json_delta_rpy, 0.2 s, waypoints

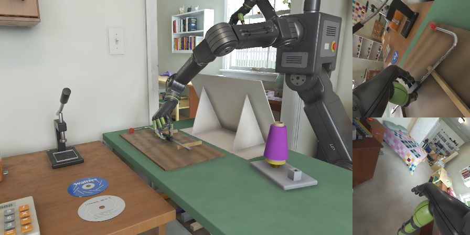R 484 -128 469, 0 0 -100, 100 0 0, 96, tips 15 -12 123, 21 106 124, 4 106 125, -13 107 122, -28 104 102. L 307 599 28, -39 -1 -92, -24 -97 11, 14, tips 15 -31 124, 24 -61 126, 7 -60 126, -10 -40 66, -21 -39 59. Base. Camera -451 1284 361, 69 -68 -24, -70 -71 -1

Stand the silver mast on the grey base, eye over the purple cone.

{"right": {"position": {"x": -0.2, "y": -0.1, "z": 0.1}}, "left": {"position": {"x": -0.1, "y": -0.1, "z": 0.0}, "grip": 0.00, "thumb": {"thumb_x": 0.0, "thumb_y": -1.0, "thumb_z": 0.0}, "index": {"index_x": 0.0, "index_y": 2.0, "index_z": -1.0}, "middle": {"middle_x": -1.0, "middle_y": 2.0, "middle_z": -1.0}, "ring": {"ring_x": 0.0, "ring_y": -0.1, "ring_z": 0.2}, "little": {"little_x": -0.5, "little_y": -0.2, "little_z": -0.8}}}
